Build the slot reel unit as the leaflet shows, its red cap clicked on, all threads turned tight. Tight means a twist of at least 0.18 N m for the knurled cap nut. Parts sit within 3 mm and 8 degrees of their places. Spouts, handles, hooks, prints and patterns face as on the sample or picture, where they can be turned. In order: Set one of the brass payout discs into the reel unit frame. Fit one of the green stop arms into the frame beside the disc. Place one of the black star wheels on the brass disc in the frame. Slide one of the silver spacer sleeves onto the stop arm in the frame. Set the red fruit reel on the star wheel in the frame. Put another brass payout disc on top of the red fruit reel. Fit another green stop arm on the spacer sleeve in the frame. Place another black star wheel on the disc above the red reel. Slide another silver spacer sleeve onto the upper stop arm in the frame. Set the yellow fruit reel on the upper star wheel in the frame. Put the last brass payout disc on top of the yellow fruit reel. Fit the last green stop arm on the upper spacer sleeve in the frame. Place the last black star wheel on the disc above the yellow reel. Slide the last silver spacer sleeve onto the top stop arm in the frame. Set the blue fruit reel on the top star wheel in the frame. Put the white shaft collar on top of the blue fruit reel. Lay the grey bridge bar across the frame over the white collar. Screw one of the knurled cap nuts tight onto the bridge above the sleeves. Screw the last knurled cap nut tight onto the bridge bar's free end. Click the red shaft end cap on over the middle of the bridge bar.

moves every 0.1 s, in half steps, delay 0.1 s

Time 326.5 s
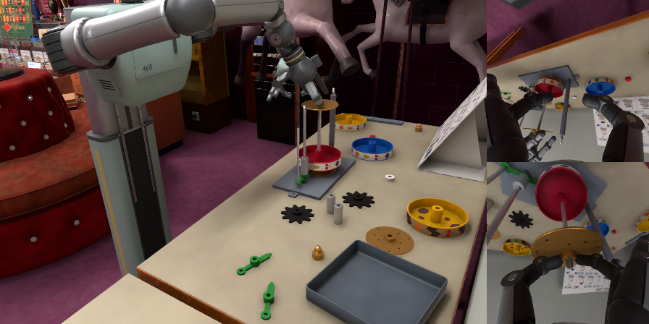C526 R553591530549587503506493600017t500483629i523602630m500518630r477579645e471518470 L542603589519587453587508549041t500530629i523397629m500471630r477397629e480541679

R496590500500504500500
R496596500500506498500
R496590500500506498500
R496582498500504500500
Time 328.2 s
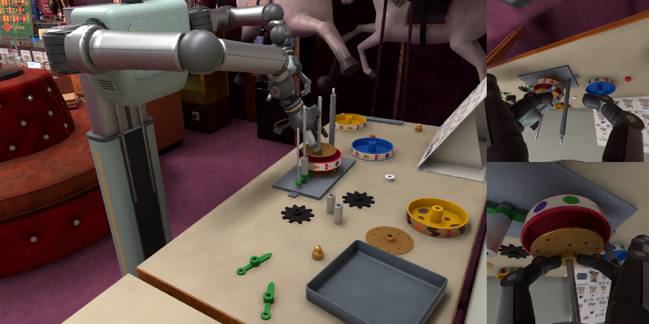C526 R553625530550587500511493599020t500482629i523598633m500520631r477579645e475540472 L542603589519587453587508549041t500530629i523397629m500471630r477397629e480541679

Rt500497500m500502500
Rt500491500m500506500r500507496
Rt500490501i500503497m500508500r500513492
Rt500490501i500503497m500505500r500517489
Rt500492500i500504497m500501500r500513491
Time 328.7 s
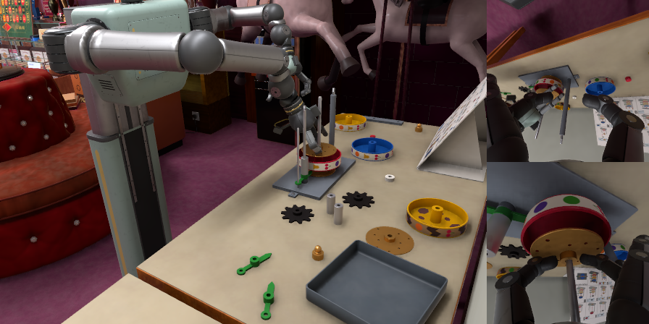C526 R553626530550587500511493599033t500475629i523599632m500526631r477587640e475540473 L542603589519587453587508549041t500530629i523397629m500471630r477397629e480541679

Rm500498500r500511492
Rr500508494
hold
Rt500500501
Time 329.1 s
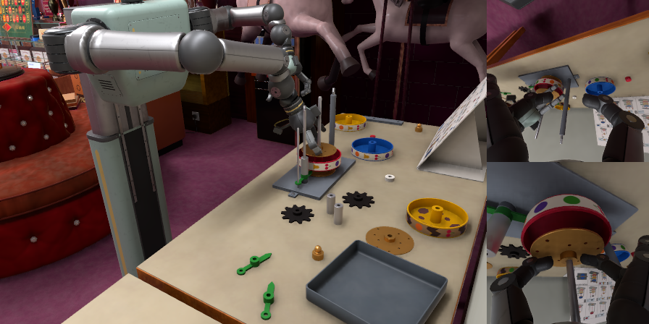C526 R553626530550587500511493599038t500470628i523602629m500525631r477601630e475540473 L542603589519587453587508549041t500530629i523397629m500471630r477397629e480541679

Rt500501501
Rt500502501
R496486500t500502501
R494472500500502500500t500503501
R478466502
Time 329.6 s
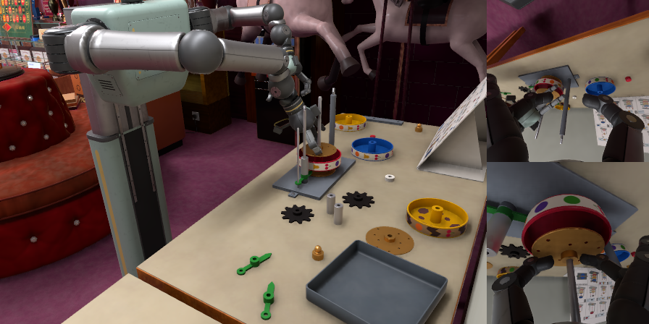C526 R553625530550587500512493599036t500471629i523603629m500525631r477602629e475539472 L542603589519587453587508549041t500530629i523397629m500471630r477397629e480541679

R459466505t500502500
R442464501500504500500
R426460494500508500500
R423450482500516500500e490448481
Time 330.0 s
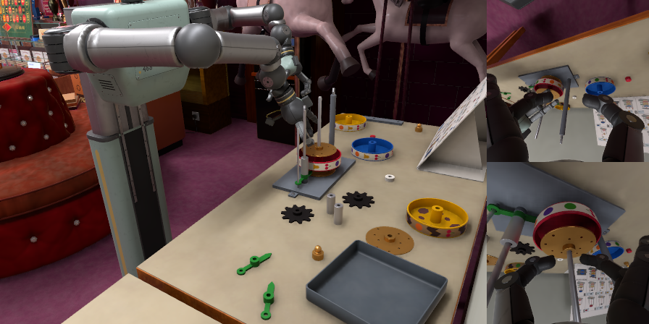C526 R545617530550587499513493599034t500473629i523603629m500525631r477602629e473535469 L542603589519587453587508549041t500530629i523397629m500471630r477397629e480541679

R428438468500524498500e487412491
R429432460500528500500e480390498
R429430458500530500500e471380506
R436428449500532500500e461376511
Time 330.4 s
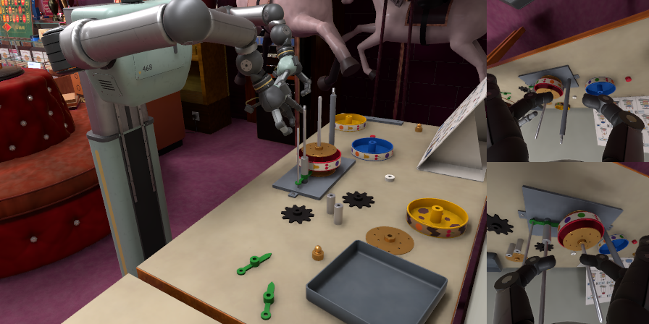C526 R529605523550586492528493596034t500473629i523603629m500525631r477602629e470518465 L542603589519587453587508549041t500530629i523397629m500471630r477397629e480541679

R445426437500532502500e449378510
R462428427500534502500e444396501
R481430420500534500500e444422493
R499434414500532500500e447438490
